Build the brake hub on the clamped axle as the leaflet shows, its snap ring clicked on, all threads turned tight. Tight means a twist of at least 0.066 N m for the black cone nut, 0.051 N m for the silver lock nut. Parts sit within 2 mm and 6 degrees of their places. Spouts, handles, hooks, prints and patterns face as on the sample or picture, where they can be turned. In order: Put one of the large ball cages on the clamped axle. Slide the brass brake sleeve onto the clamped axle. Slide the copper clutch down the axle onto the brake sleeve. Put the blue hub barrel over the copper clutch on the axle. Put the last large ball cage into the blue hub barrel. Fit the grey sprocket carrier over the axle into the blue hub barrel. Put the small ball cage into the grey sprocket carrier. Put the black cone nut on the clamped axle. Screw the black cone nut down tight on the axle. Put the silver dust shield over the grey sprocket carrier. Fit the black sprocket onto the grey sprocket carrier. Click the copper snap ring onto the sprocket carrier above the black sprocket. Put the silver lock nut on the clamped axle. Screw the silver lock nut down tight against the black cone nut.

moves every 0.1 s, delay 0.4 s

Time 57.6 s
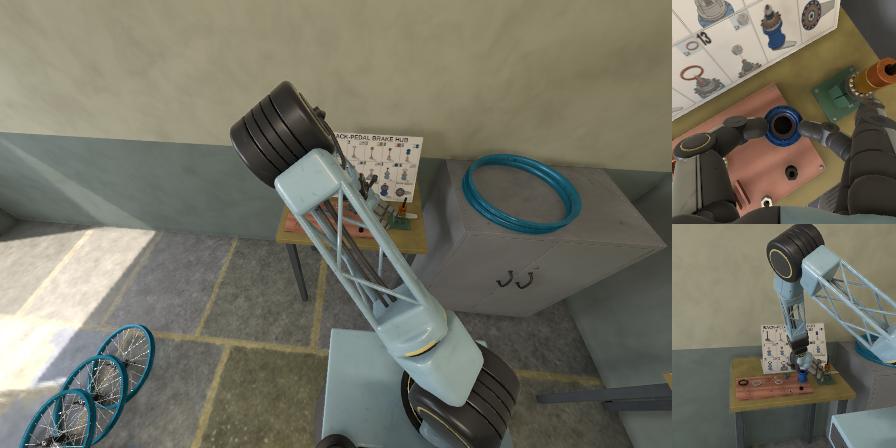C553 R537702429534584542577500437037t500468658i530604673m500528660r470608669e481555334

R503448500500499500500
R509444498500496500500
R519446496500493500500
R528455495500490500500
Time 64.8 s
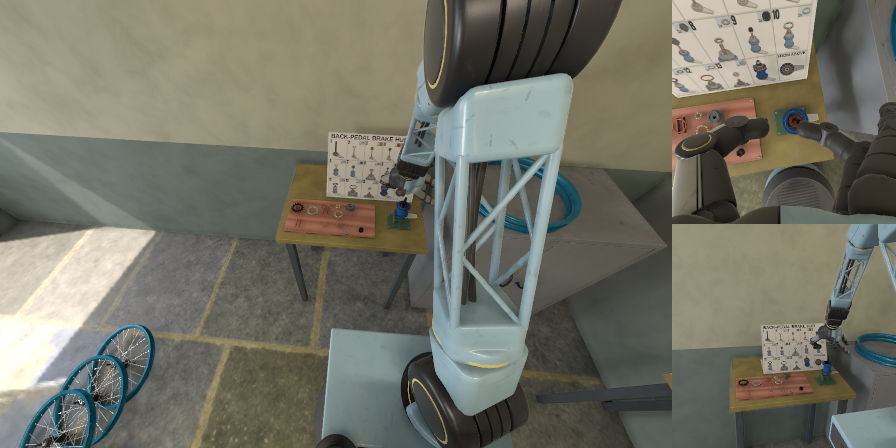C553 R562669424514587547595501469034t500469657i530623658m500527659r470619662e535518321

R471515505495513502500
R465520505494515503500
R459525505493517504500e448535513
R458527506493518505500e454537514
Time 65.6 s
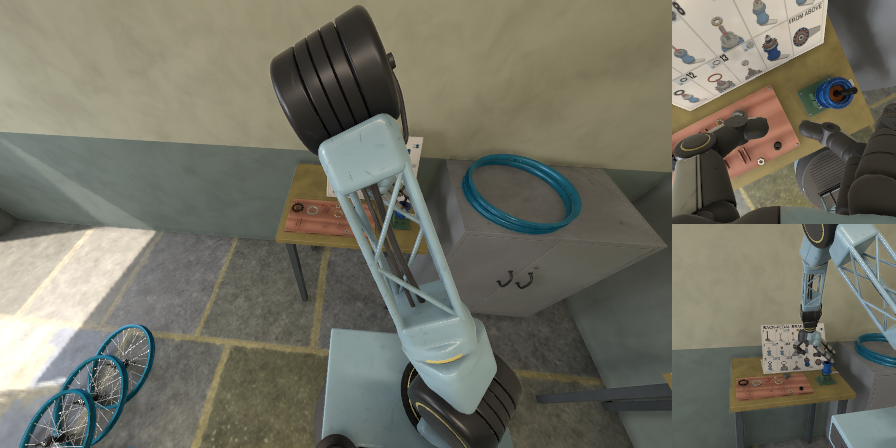C553 R540679427521593529580501440037t500469658i530625657m500529660r470625657e500534326

R460526506495518507500
R460526506496518508500
R462525505497517508500
R469524505497514507500
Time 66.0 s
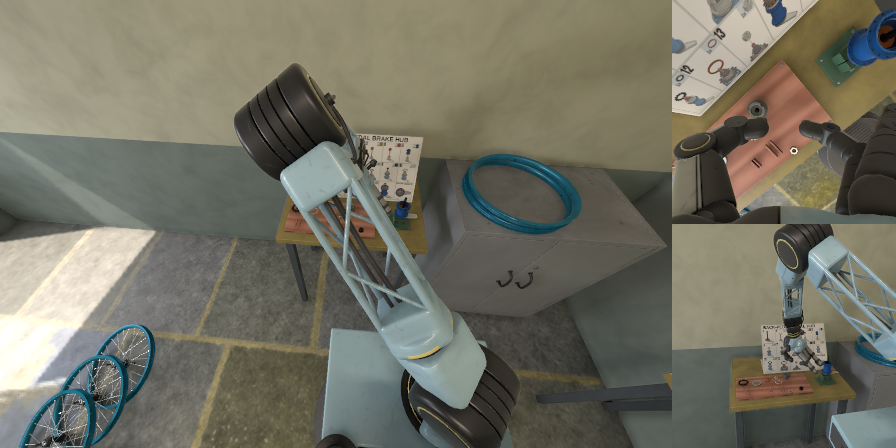C553 R524690429520597516562500421037t500469658i530625657m500529660r470625657e485548331

R477523504498510505500
R487518502499506503500
R496512501
hold
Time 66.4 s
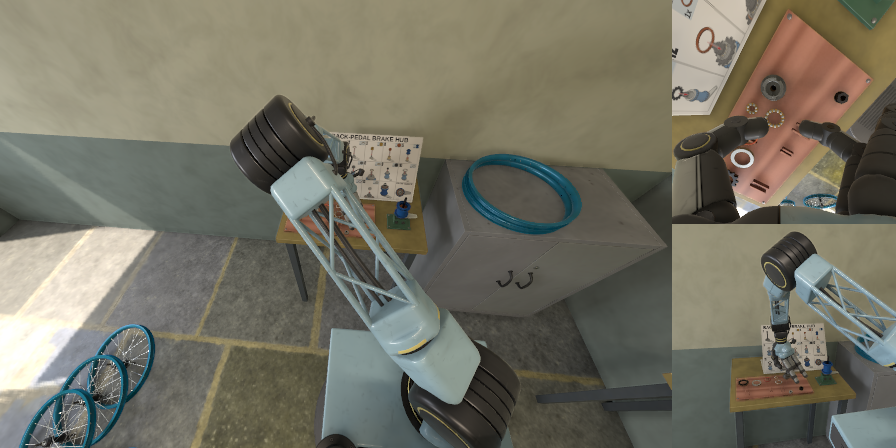C553 R508700431514599506540500408037t500469658i530625657m500529660r470625657e478560336

R501501500500500501500
hold
hold
hold
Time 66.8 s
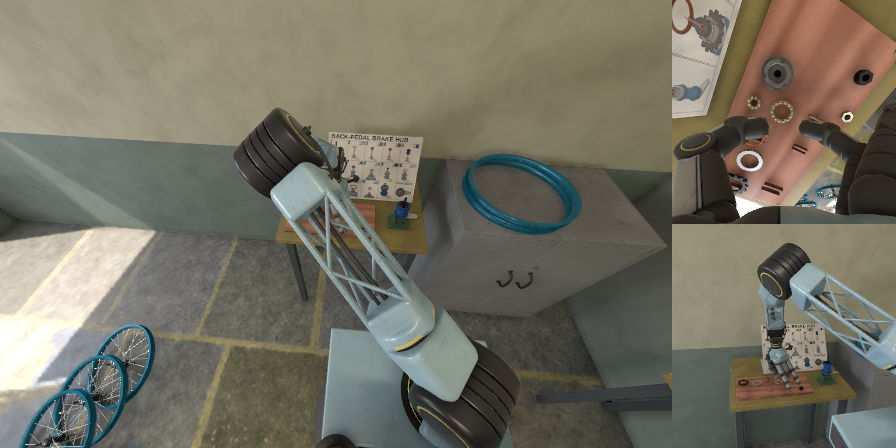C553 R503707432511599504533500406037t500469658i530625657m500529660r470625657e476567340

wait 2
R500505501
R500512501500499501500
R501519502
R502520501500499502500
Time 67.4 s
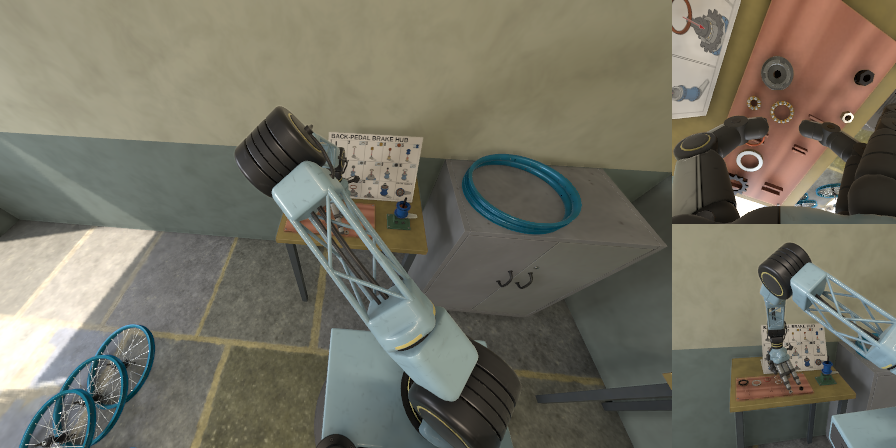C553 R503707432510599503533500406037t500469658i530625657m500529660r470625657e477567340

R502517501
R501511501
hold
R500501500
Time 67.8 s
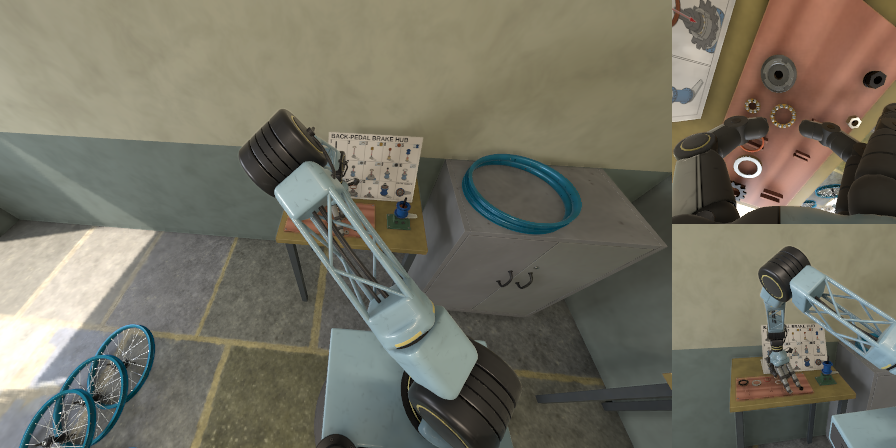C553 R503712432509600503534500406037t500469658i530625657m500529660r470625657e477569342

hold
Rt500504500m500496500
Rt500506500m500495500
Rm500495500
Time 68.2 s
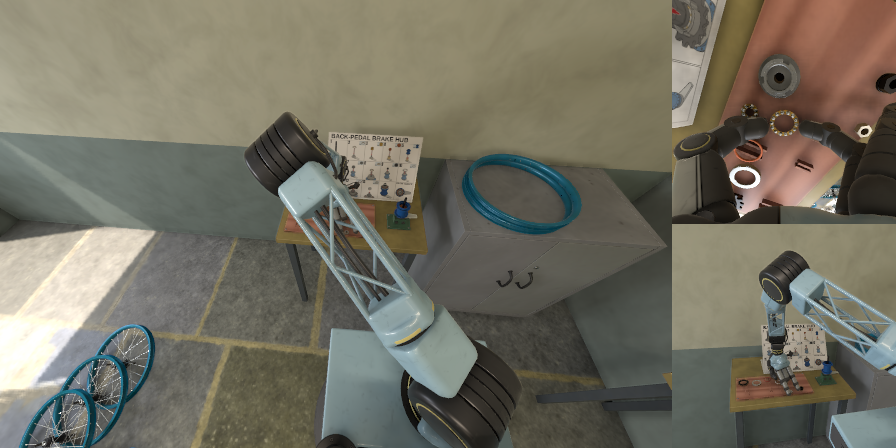C553 R503716433508600504534501406037t500469658i530625657m500529660r470625657e478571345

Rm500495500
Rt500499499i500499501m500496498r500499501
Rt500501499i500495504m500494497r500495504
Ri500492507r500493506
Rt500503499i500492507m500494498r500493506
Ri500492506r500492506
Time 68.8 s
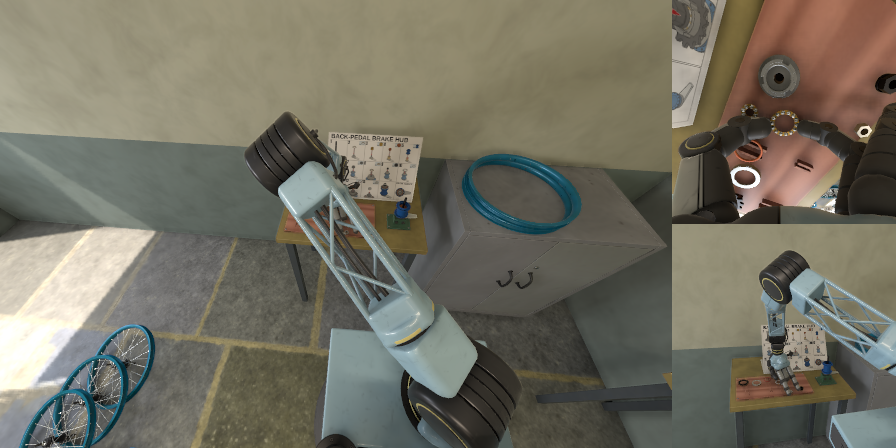C553 R503716433508600504534501406031t500472658i530625657m500527661r470625657e478571345

Ri500494505r500492506
Ri500495504r500492505
R500499500i500495504r500492505
R500493500i500498502r500492505
